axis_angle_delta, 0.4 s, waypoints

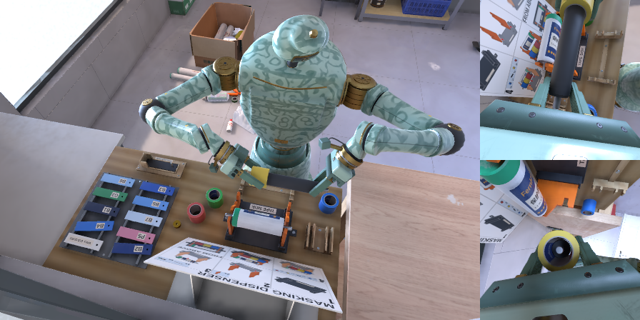R 521 -25 206, 20 88 -44, -91 0 -42, 59. L 520 134 211, 36 -49 -79, -91 0 -42, 36. Base. Camera 967 43 956, -55 -16 -82, -24 97 -3

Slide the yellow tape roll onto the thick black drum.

right position: 0.0 3.5 0.1; gripper: 4.9
left position: 0.0 0.0 0.0; rotation: -0.75 -0.15 0.65 0.3; gripper: 2.7
base: 0.0 0.0 0.0
